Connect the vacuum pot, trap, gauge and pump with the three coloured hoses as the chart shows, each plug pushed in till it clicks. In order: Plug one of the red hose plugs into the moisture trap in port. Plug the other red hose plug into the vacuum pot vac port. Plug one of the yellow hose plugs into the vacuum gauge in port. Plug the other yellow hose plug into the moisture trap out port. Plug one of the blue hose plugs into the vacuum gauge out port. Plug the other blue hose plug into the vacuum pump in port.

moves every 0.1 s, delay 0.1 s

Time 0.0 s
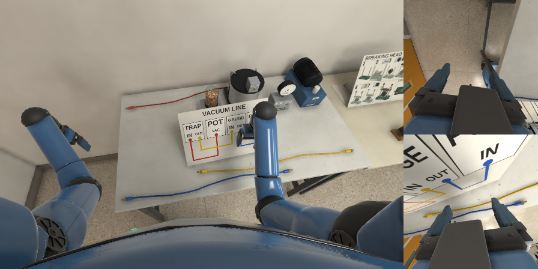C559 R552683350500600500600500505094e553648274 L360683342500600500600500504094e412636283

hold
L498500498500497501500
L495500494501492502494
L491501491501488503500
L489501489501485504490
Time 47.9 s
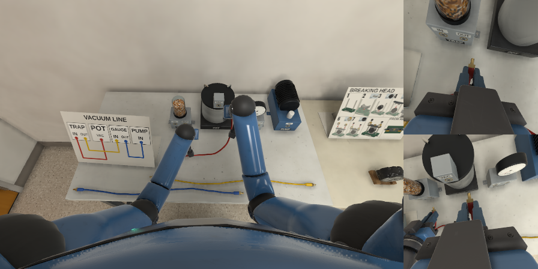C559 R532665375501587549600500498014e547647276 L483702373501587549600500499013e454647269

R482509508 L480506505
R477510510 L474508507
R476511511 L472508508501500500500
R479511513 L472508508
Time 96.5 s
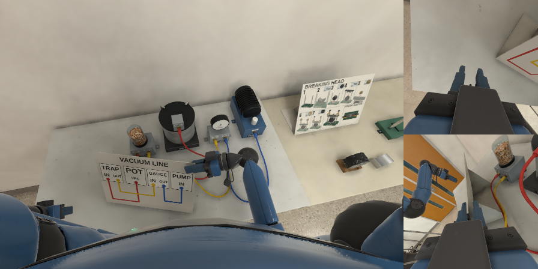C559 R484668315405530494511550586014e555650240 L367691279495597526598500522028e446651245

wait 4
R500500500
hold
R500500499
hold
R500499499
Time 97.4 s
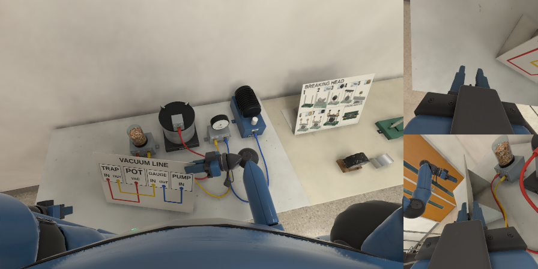C559 R484668315405530495511550586013e555650240 L367691279495597526598500522028e446651245

hold
R500499499
R500499499
R500499499
R500499499500500500515
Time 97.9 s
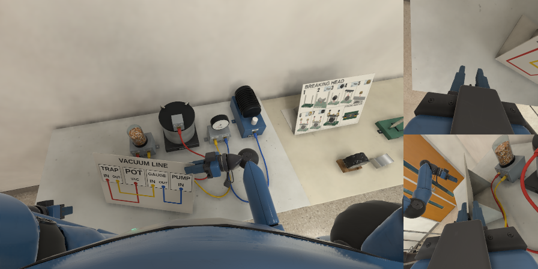C559 R484667314405530495511550586013e555650239 L367691279495597526598500522028e446651245

hold
hold
hold
R502499500
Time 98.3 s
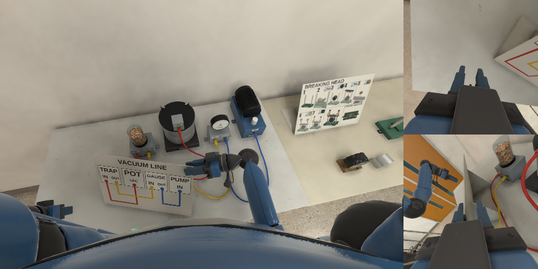C559 R484667314405530495511550586028e555650239 L367691279495597526598500522028e446651245

R513496501
R526492501
R537489500
R542488496500500501525
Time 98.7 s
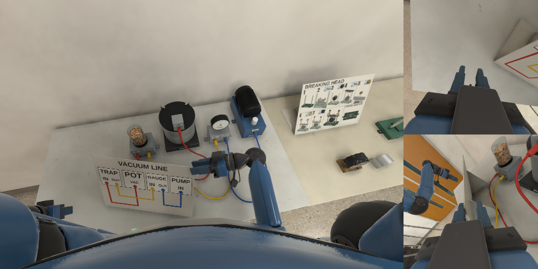C559 R491665314405530495511550586028e554650238 L367691279495597526598500522028e446651245

R537490488
R528492481500499500538
R518495481
R511497484
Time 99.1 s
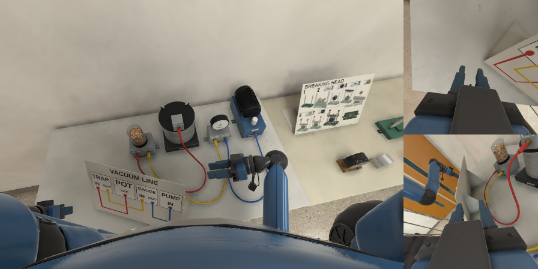C559 R506661309405530495511550586045e550649234 L367691279495597526598500522028e446651245

R505498491
hold
hold
hold
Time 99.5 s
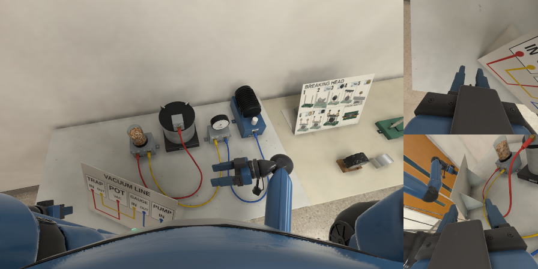C559 R508660306405530495511550586066e549649231 L367691279495597526598500522028e446651246

hold
R491501491500502500495
R481503481500505500487
R474503474500506500500
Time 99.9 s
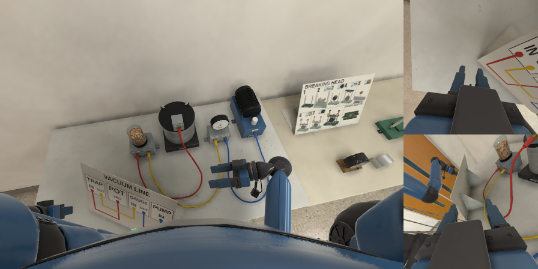C559 R505661303405530496512550586065e549648228 L367691279495597525598500522028e446651245

R470503470500507500488
R469504469500508500500
R470504470500508500494
R474503473500507501500
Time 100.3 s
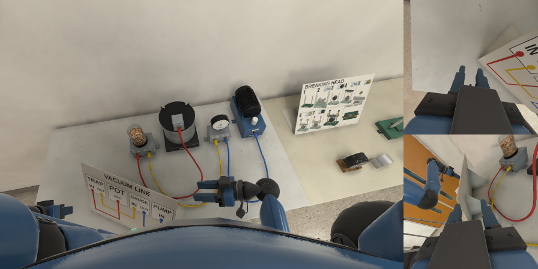C559 R492662291405530507522550584040e556641210 L367691279495597526598500522028e446651246

R479503478500506501497
R483502483500505500500
R487502487500504500500
R492501492
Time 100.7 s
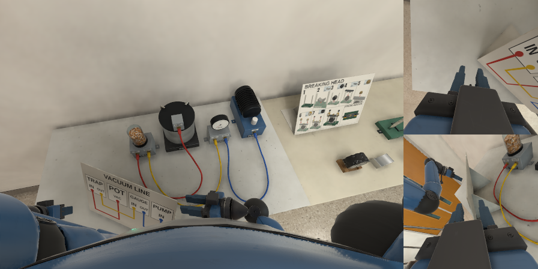C559 R484663282406530514528550582037e579635206 L367691279495597526598500522028e446651246

R497500497
hold
hold
R490503502500500500497
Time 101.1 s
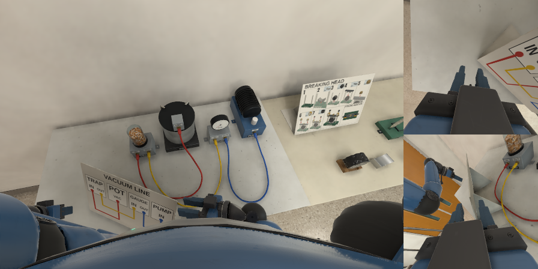C559 R482664280406530516529550582037e585634208 L367691279495597526598500522028e446651245

R480506504500500500493
R476507504
R477507504500500500491
R482505503
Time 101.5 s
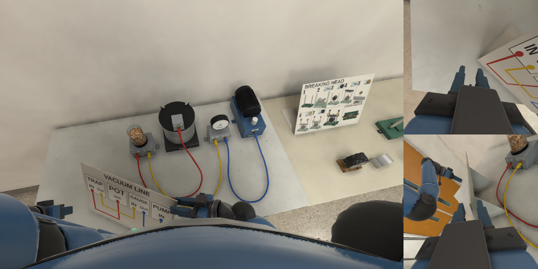C559 R473666281406529516529550582028e587637218 L367691279495597526598500522028e446651245

R487503502
R493501500
hold
R501500500
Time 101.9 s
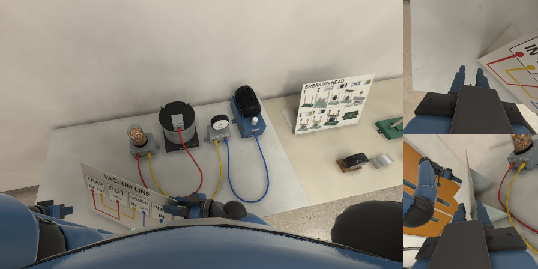C559 R469668282406530516529550582028e587640224 L367691279495597526598500522028e446651245

R501500501500500500472
hold
hold
hold
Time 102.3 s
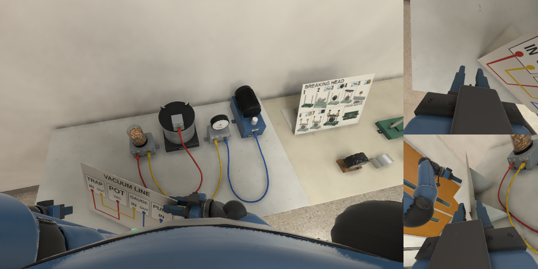C559 R469668282406530516529550582028e586640224 L367691279495597526598500522028e446651245

hold
hold
hold
hold
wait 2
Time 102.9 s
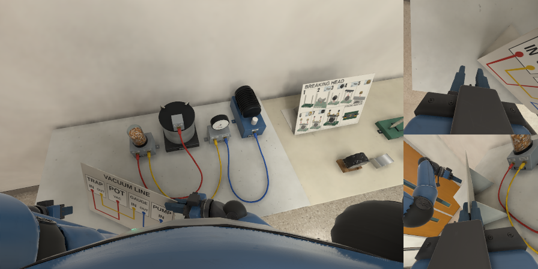C559 R469668282406530516529550582007e587640224 L367691279495597526598500522028e446651245

R505500508500499500500
R510500516500497500500
R514500524500496500500
R517500530500496501500
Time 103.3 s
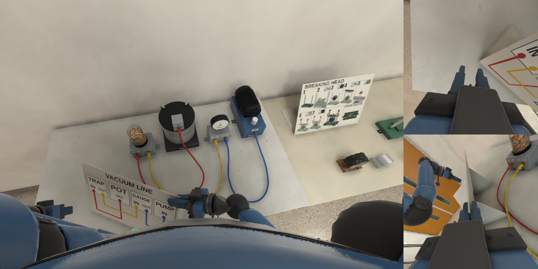C559 R471668285406530513527550582007e581641221 L367691279495597526598500522028e446651246

R519500534500496501500
R519501534501495500500
R518501531502496500500
R516501528501497501500
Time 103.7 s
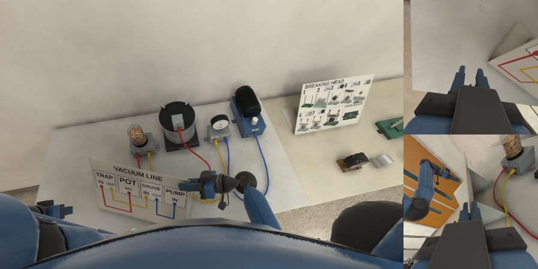C559 R479668299405530504519551584007e564646223 L367691279495597526598500522028e446651246

R512501521501498501500
R508501514501499500500
R503501507
hold
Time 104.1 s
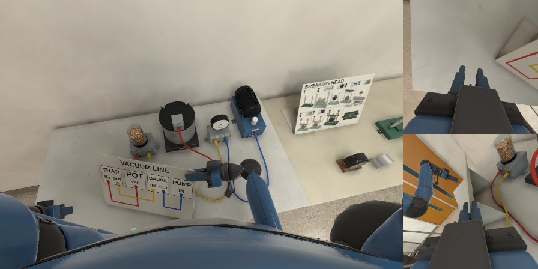C559 R485668308405530499515550585007e557648230 L367691279495597526598500522028e446651246

hold
R500501502501500500510
R500501502501500500506
hold
R500500500500501501500
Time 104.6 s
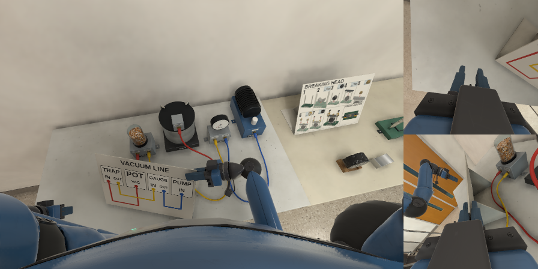C559 R485668308405530499515550585014e557649231 L367691279495597526598500522028e446651246

R500500500
hold
hold
hold
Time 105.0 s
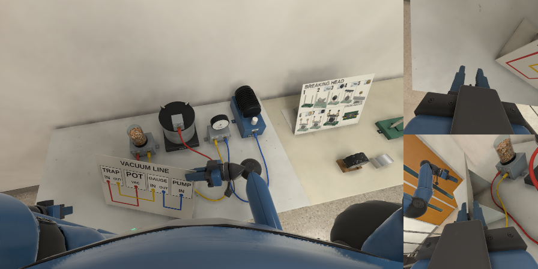C559 R485668308404529500515550585014e557649230 L367691279495597526598500522028e446651246

hold
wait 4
R500500500
hold
hold
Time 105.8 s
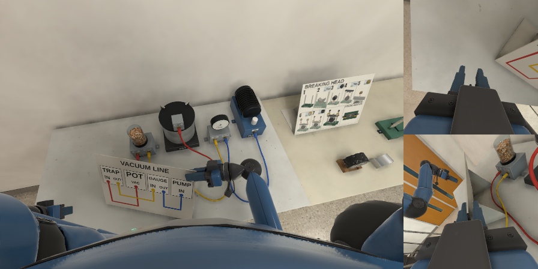C559 R485668308404529500515550585014e557648230 L367691279495597526598500522028e446651246

R500500500
hold
hold
R499499499
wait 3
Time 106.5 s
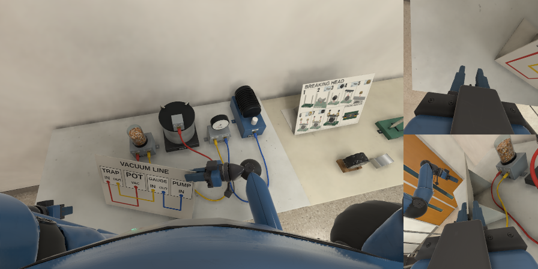C559 R484667307404529500515550585013e557648230 L367691279495597526598500522028e446651245

hold
hold
R500500499
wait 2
R500499500
R500499499
R500499499500500500515
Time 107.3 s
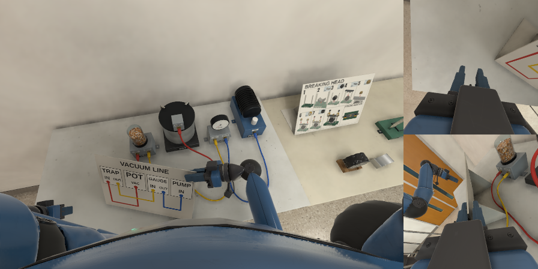C559 R484667307404529500515550585013e557648229 L367691279495597526598500522028e446651245

hold
hold
hold
hold
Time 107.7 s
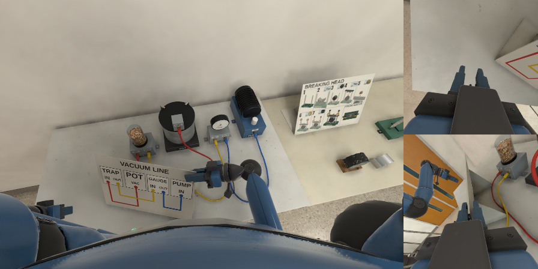C559 R484667307404529500515550585018e557648229 L367691279495597526598500522028e446651245

hold
hold
R507498500
R517495500
R527491499
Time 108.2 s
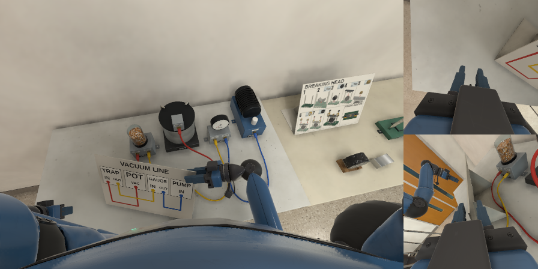C559 R485667307404529500515550585028e557648229 L367691279495597526598500522028e446651245

R534489499500500500518
R534490497
R529492493500500500538
R520494490
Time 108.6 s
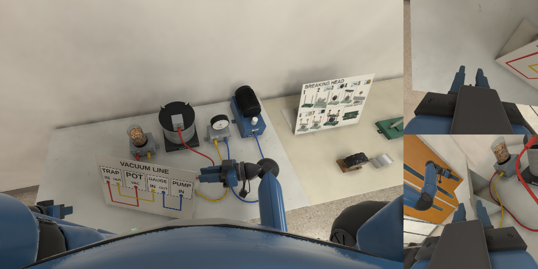C559 R499663306404529500515550585028e552648227 L367691279495597526598500522028e446651245

R512496489
R506498492
R502499496
hold
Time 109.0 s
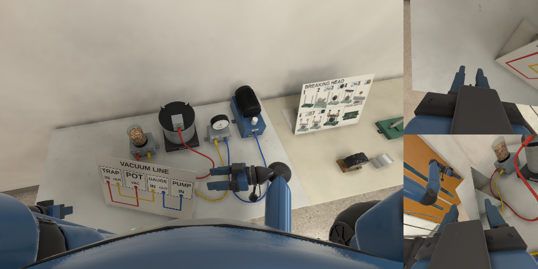C559 R506661303404529500516550585066e548647224 L367691279495597526598500522028e446651246

hold
hold
hold
R500500500
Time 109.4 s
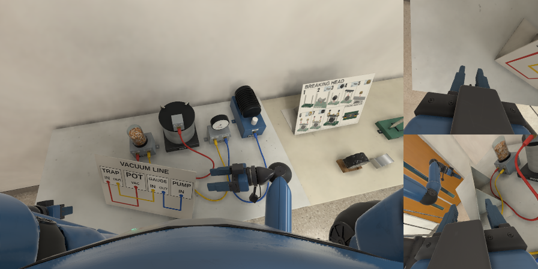C559 R506661302404529500515550585066e548647223 L367691279495597526598500522028e446651245

hold
hold
hold
hold
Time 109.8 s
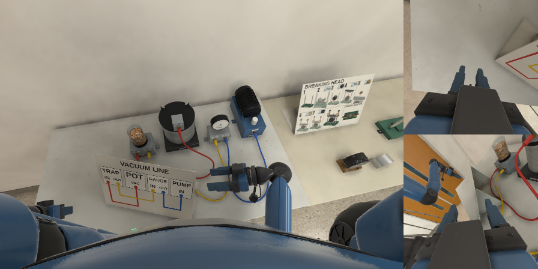C559 R506661302404529500515550585066e548647224 L367691279495597526598500522028e446651245

hold
hold
hold
hold
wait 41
done
